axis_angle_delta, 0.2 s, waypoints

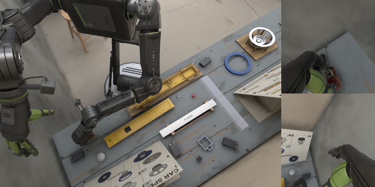R 610 59 463, 0 0 -100, 100 0 0, 96, tips 15 -12 123, 21 106 124, 4 106 125, -13 107 122, -28 104 102. L 572 19 60, 0 2 -100, -80 60 1, 20, tips 15 -20 124, 16 -67 125, 6 -44 64, -10 -41 58, -21 -41 52. Base. Camera 613 392 951, -34 -17 -93, -26 96 -8

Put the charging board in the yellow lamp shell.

right position: 0.0 0.0 0.0; rotation: 0.62 -0.79 -0.03 0.1
left position: 0.0 0.0 1.4; rotation: -0.81 0.23 -0.55 0.3; gripper: 0.6; thumb: 0.1 -1.5 -0.3; index: 0.2 1.4 -0.4; middle: 0.0 -0.1 -0.2; ring: 0.0 0.0 0.0; little: 0.0 0.0 0.0
base: 0.0 0.0 0.0
